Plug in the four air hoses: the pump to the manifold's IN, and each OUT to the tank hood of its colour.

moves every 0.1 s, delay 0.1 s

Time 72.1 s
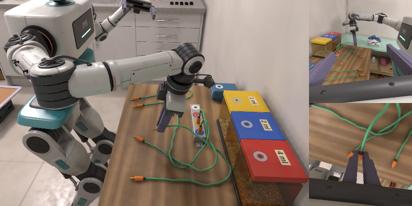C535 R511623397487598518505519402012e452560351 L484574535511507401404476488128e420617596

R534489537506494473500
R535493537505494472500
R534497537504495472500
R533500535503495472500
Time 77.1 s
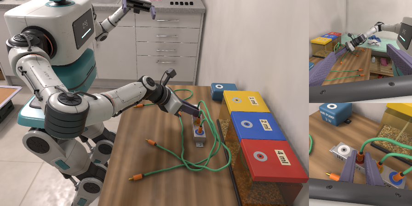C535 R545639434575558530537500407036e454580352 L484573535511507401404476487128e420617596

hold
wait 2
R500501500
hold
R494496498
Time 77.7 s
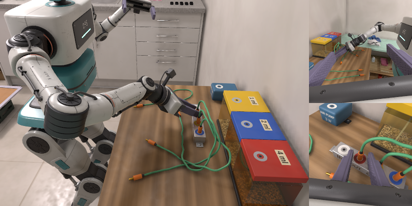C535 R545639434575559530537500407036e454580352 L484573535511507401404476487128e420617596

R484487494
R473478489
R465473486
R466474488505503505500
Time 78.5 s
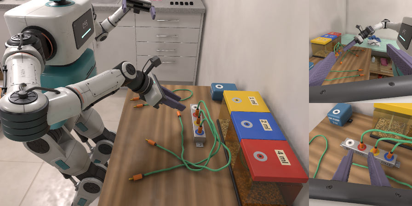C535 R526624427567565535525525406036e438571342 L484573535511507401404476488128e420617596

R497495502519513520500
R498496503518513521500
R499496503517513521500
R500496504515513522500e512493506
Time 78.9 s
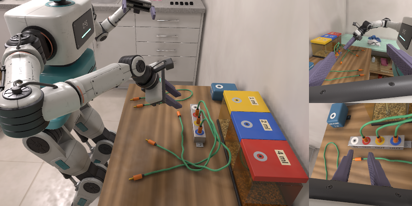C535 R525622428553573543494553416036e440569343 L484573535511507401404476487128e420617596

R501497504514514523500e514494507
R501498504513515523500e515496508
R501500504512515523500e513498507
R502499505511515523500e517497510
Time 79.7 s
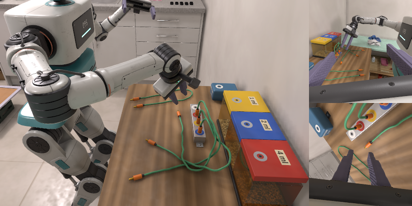C535 R526621432519582553424547456036e454567352 L484574535511507401404476487128e420617596

R503505505505516524500
R502508505503516524500
R502511506502515523500
R502516508501512518500
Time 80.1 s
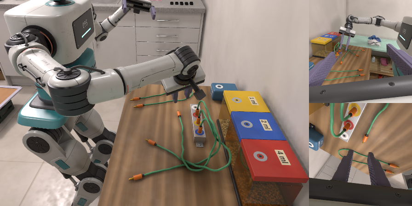C535 R527624434502583556404516479036e462568359 L484574535511507401404476487128e420617596

R503524509500508512500e513505514
R503526508500504507500
R502523507
R500516505
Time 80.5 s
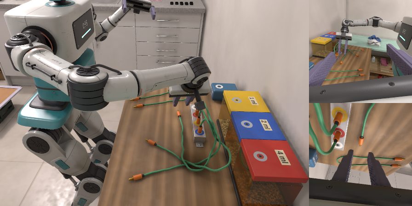C535 R528633438493582557401499489036e467571364 L484574535511507401404476487128e420617596

hold
R500501500
hold
hold
R500510503500500500490
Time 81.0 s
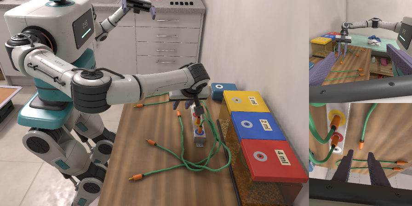C535 R528636439494582557401500489036e467572364 L484574535511507401404476487128e420617596

R499521506
R499524506
R499521506
R499516505
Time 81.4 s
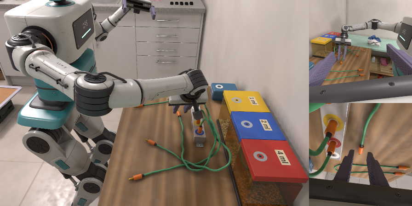C535 R528644441494582557401500489026e468576366 L484574535511507401404476487128e420617596

R500511503
R501505501
hold
R500501500500500500474
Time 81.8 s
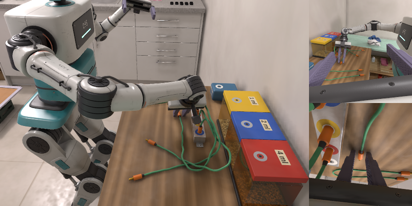C535 R528648442494582557401500489026e469578366 L484573535511507401404476487128e420617596

hold
hold
hold
R499501500500500500500
hold
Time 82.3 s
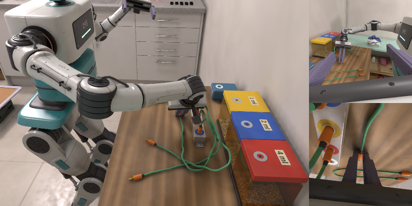C535 R528648442494582557401500489012e469578366 L484574535511507401404476487128e420617596

hold
hold
R500491499
R501480497
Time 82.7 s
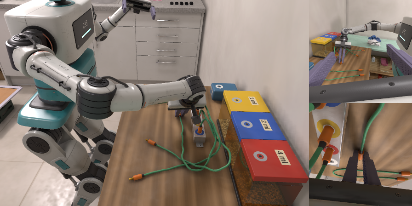C535 R528647442494582557401500489012e468577366 L484574535511507401404476487128e420617596

R504468494499499498500
R507462491499498496500
R511458487498496491500e495476494
R514457483496493487500e494475494
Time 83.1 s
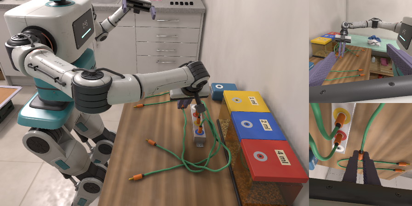C535 R531631438498583555401507486012e467569364 L484573535511507401404476487128e420617596

R517458480493491482500
R518460478491489479500
R520461475489488477500
R522463473488488478500
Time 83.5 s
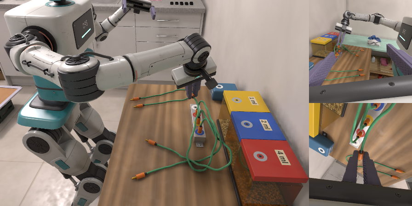C535 R539613428517588545411533468012e463560360 L484574535511507401404476488128e420617596

R523466472486488479500
R523469471485487479500
R523473470484487480500
R524477469483488481500
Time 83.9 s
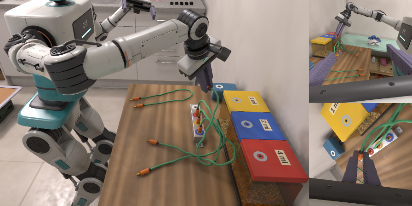C535 R550598413539587530436549440012e459555358 L484573535511507401404476487128e420617596

R524481470482488481500
R523484470481488482500e493492496
R522489471479489483500
R521493472478490484500
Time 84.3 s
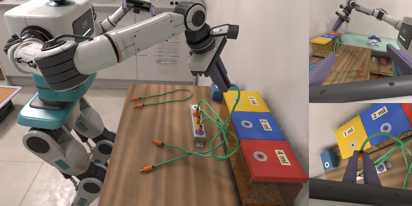C535 R559592402556581515459543420012e456552357 L484573535511507401404476487128e420617596

R519499473478490486500
R518501475477490487500
R517505477477491488500
R515509479478493489500
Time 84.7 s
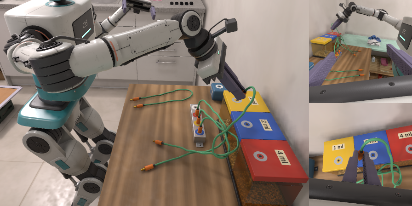C535 R567593391570571498479519404012e455553355 L484574535511507401404476487128e420617596

R512515483482495491500
R510520487487496494500
R506520492493498497500
R501517497
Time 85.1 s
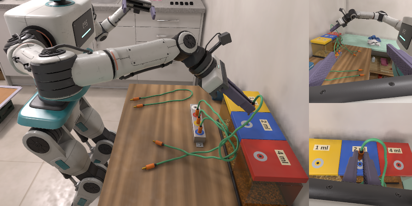C535 R572601385577563489486501401012e455557354 L484574535511507401404476487128e420617596

R499509500
R500503500
hold
hold
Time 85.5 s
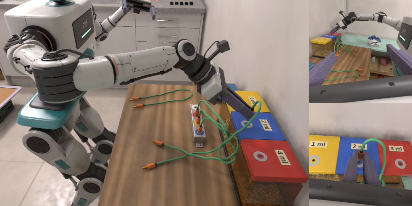C535 R572603385577563489486500401012e455558354 L484574535511507401404476487128e420617596

R500503499498500497500
R500506499498499494500
R500507499
R500506500
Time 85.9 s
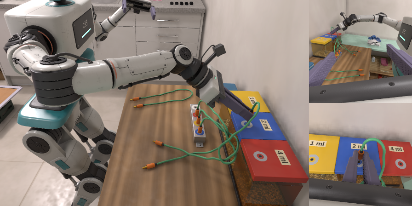C535 R572605385581558489486500401012e454560352 L484573535511507401404476487128e420617596

R500506501
R500507500
R499509500
R499512499500500502500
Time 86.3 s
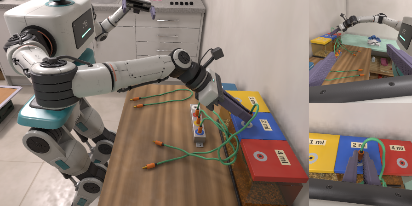C535 R571607385581558489486500401012e454561352 L484573535511507401404476487128e420617596

R500511499
hold
hold
R500514499500500503500e502498502
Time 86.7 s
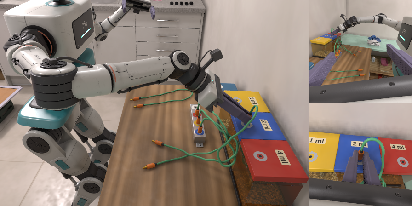C535 R571607385581557489487499401012e454561352 L484573535511507401404476487128e420617596

R499518498500500504500
R498519498500501504500
R498524497500501506500
R497528497500501507500
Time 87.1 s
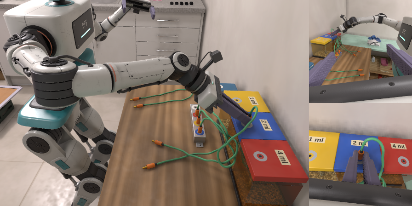C535 R571609385581558488486499401012e454560353 L484573535511507401404476487128e420617596

R497532497501501508500
hold
R497527497
R498519498500500505500
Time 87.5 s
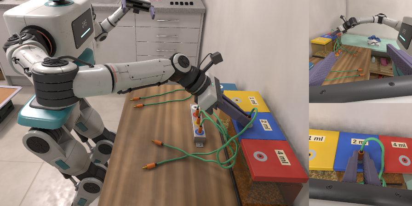C535 R571610385581558488486499401012e455561353 L484573535511507401404476488128e420617596

R499511499500500503500
R499505499500500502500
R500500500500500501500
R500497500500500500500
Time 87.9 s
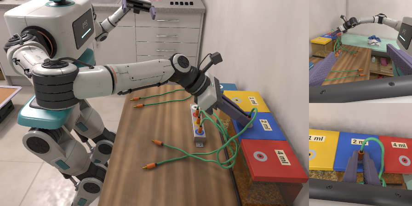C535 R571610385581558488487499401012e454561352 L484574535511507401404476487128e420617596

R500496500
R500495500
R500495500500500500500
hold
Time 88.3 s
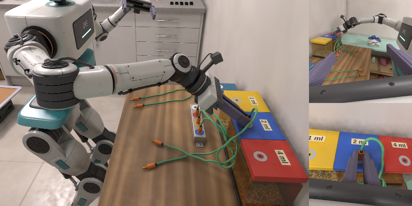C535 R571610385580559489487499401012e454561352 L484573535511507401404476487128e420617596

hold
R500498500500500499524
R500499500
R500500500
hold
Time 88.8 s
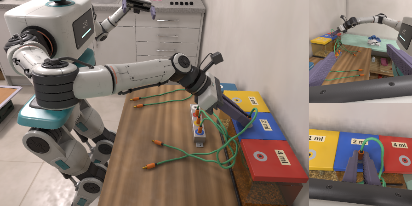C535 R572609385581558489487499401031e454561352 L484573535511507401404476487128e420617596

hold
hold
hold
hold
